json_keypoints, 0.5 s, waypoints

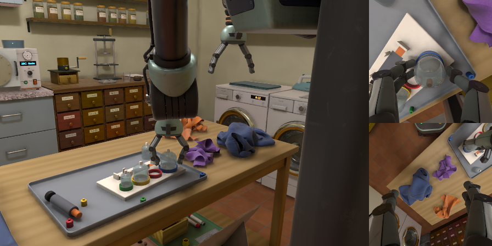R 643 -28 341, 0 0 -100, 0 100 0, 126, tips 0 -75 146, 12 74 147, -12 74 147. L 524 202 52, 0 0 -100, -11 -99 0, 57, tips 0 37 145, 12 -37 146, -12 -37 146. Base. Camera -372 261 429, 96 -12 -27, -12 -99 2
{"right": {"points": [643.0, -27.7, 461.1, 642.7, -101.0, 341.2, 642.7, 45.1, 341.0], "thumb": [0.0, -74.9, 145.6], "index": [11.5, 73.6, 146.7], "middle": [-11.5, 73.6, 146.7]}, "left": {"points": [524.2, 202.2, 171.7, 519.4, 163.9, 51.7, 528.2, 240.5, 51.7], "thumb": [0.0, 37.3, 144.9], "index": [11.5, -36.5, 146.2], "middle": [-11.5, -37.4, 146.3]}, "base": [0.0, 0.0, 0.000]}

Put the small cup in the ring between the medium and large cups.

{"right": {"points": [642.8, -27.6, 461.2, 642.4, -100.8, 341.3, 642.4, 45.3, 341.1]}, "left": {"points": [524.4, 202.4, 310.2, 518.8, 156.9, 190.1, 529.2, 248.0, 190.2], "thumb": [0.0, 45.3, 144.8], "index": [11.5, -43.7, 146.2], "middle": [-11.5, -44.2, 146.3]}, "base": [0.1, -0.1, 0.000]}
